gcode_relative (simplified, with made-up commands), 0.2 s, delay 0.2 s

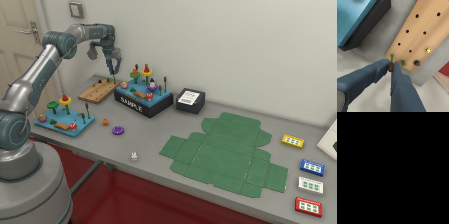R 799 117 94, 10 3 -99, -28 96 0, 11. Base. Camera -438 -874 901, 73 37 -57, 45 -89 -1

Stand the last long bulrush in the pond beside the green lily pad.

G91 G1 X-0.3 Y0.1 Z6.4 A0.0 B0.0 C0.0 S0.0
